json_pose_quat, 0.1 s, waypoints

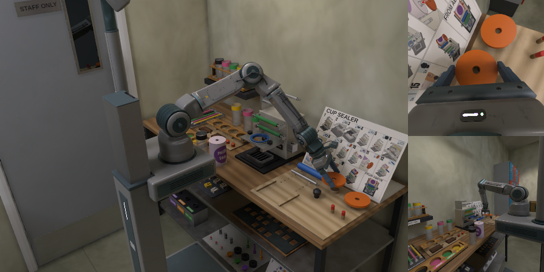R 598 -397 827, 29 -49 -83, -88 -47 -3, 99. Base. Camera -618 -1255 1785, 49 75 -46, 82 -57 -7
{"arm": {"position": [0.598, -0.397, 0.827], "rotation": [0.140, 0.816, -0.497, 0.261], "gripper": 0.099}, "base": [0.000, 0.000, 0.000]}

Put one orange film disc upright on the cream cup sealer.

{"arm": {"position": [0.607, -0.374, 0.846], "rotation": [0.096, 0.823, -0.513, 0.225], "gripper": 0.085}}
